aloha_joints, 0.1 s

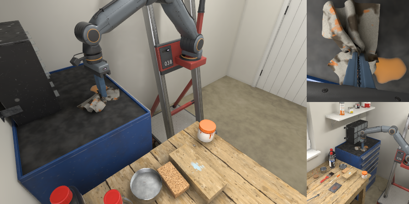R joints 83 37 74 0 69 -3, 152 -689 154, 0 0 -100, -98 -17 0, 3. Torso joints 567. Camera 812 -882 593, -64 47 -61, 61 80 -3
[1.442, 0.648, 1.284, 0.003, 1.205, -0.048, 0.02, 0.567]

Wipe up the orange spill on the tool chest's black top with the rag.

[1.466, 0.646, 1.291, 0.001, 1.204, -0.071, 0.00, 0.567]
